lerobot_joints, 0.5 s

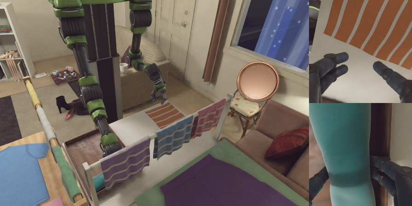R joints 8 34 40 -4 -104 -8, 606 -297 37, 17 0 -98, 98 0 17, 56, tips 0 -54 145, 12 19 147, -12 19 147. L joints -11 -27 135 -19 -72 -152, 348 203 183, 1 0 -100, 96 29 1, 40, tips 0 29 145, 12 -28 147, -12 -28 147. Torso joints 701. Base. Camera 1213 -531 1004, -63 50 -59, 60 80 5
{"right_j1.pos": 7.8, "right_j2.pos": 34.1, "right_j3.pos": 40.2, "right_j4.pos": -4.0, "right_j5.pos": -103.9, "right_j6.pos": -8.0, "right_grip.pos": 44, "right_thumb_x.pos": 0.0, "right_thumb_y.pos": -54.2, "right_thumb_z.pos": 145.1, "right_index_x.pos": 11.5, "right_index_y.pos": 18.8, "right_index_z.pos": 147.2, "right_middle_x.pos": -11.5, "right_middle_y.pos": 18.5, "right_middle_z.pos": 147.3, "left_j1.pos": -11.1, "left_j2.pos": -27.2, "left_j3.pos": 135.0, "left_j4.pos": -18.9, "left_j5.pos": -71.7, "left_j6.pos": -151.6, "left_grip.pos": 32, "left_thumb_x.pos": 0.0, "left_thumb_y.pos": 29.4, "left_thumb_z.pos": 145.0, "left_index_x.pos": 11.5, "left_index_y.pos": -27.6, "left_index_z.pos": 146.7, "left_middle_x.pos": -11.5, "left_middle_y.pos": -27.8, "left_middle_z.pos": 146.7, "t1.pos": 700.6, "forward.pos": 0.0, "left.pos": 0.0, "turn_left.pos": 0.0}

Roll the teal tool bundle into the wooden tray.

{"right_j1.pos": 7.8, "right_j2.pos": 33.6, "right_j3.pos": 40.7, "right_j4.pos": -4.1, "right_j5.pos": -103.9, "right_j6.pos": -8.0, "right_grip.pos": 33, "right_thumb_x.pos": 0.0, "right_thumb_y.pos": -37.5, "right_thumb_z.pos": 145.2, "right_index_x.pos": 11.5, "right_index_y.pos": 26.8, "right_index_z.pos": 146.2, "right_middle_x.pos": -11.5, "right_middle_y.pos": 26.5, "right_middle_z.pos": 146.3, "left_j1.pos": -11.1, "left_j2.pos": -27.2, "left_j3.pos": 135.0, "left_j4.pos": -18.8, "left_j5.pos": -71.7, "left_j6.pos": -151.6, "left_grip.pos": 32, "left_thumb_x.pos": 0.0, "left_thumb_y.pos": 29.8, "left_thumb_z.pos": 145.7, "left_index_x.pos": 11.5, "left_index_y.pos": -28.0, "left_index_z.pos": 146.7, "left_middle_x.pos": -11.5, "left_middle_y.pos": -27.7, "left_middle_z.pos": 146.8, "t1.pos": 700.6, "forward.pos": 0.0, "left.pos": 0.1, "turn_left.pos": 0.0}
